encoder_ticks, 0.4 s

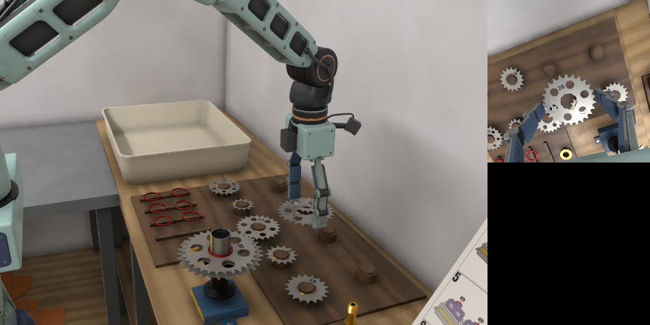R joints 26 48 33 86 -32 52 22, 609 -48 120, 6 -1 -100, -9 -100 0, 107. Torso joints 435. Base. Camera 171 -753 574, 36 84 -41, 93 -38 3
2346,2599,2424,3024,1688,2637,2293,107,435,0,0,2048

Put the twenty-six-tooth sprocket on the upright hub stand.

2459,2432,2450,3236,1738,2567,2276,100,435,0,0,2048
